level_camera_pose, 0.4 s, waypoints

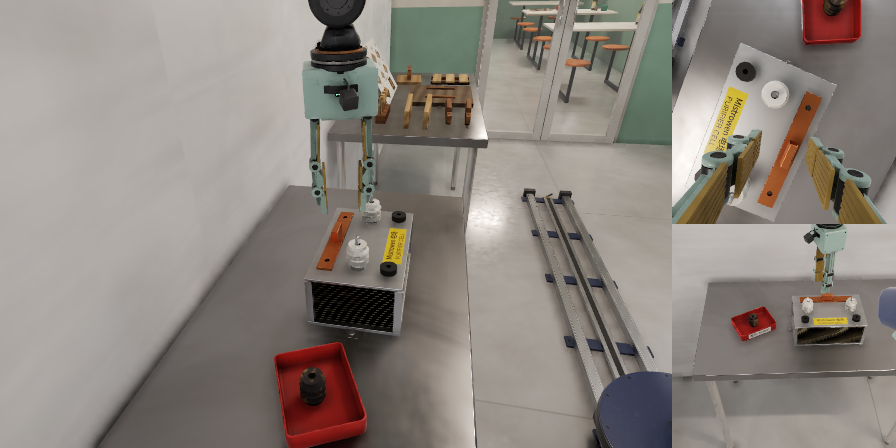R 2 371 731, 0 100 0, -100 0 -5, 58. Camera 599, -2 51 86, 100 3 0
R500593433500600500400500495058

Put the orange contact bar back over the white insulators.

R497600442501600500403501522035
